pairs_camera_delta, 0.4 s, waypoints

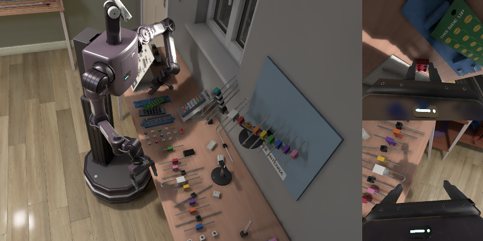R -175 305 1533, 26 86 43, -70 48 -53, 110. L -203 -204 2123, -47 45 76, -43 63 -64, 30. Base. Camera 1448, 9 -68 -73

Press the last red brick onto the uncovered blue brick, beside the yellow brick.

R: position x=+0 y=-1 z=+0 rotation rx=+0.4 ry=-0.7 rz=+0.2 | L: position x=+9 y=-31 z=-25 rotation rx=+0.1 ry=-0.2 rz=-0.5 grip=-10 | base forward=+0 left=+0 turn_left=+0.0
